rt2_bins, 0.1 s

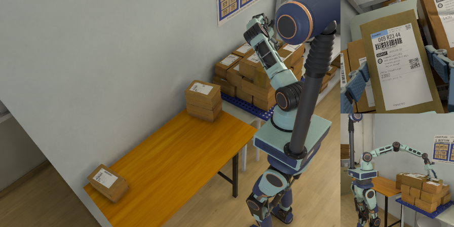R 499 -599 1014, 0 -51 -86, -100 1 0, 102. Base. Camera -331 873 2027, 60 -41 -68, -67 -72 -16

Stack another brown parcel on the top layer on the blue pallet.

0 128 128 128 130 128 128 47 128 128 128
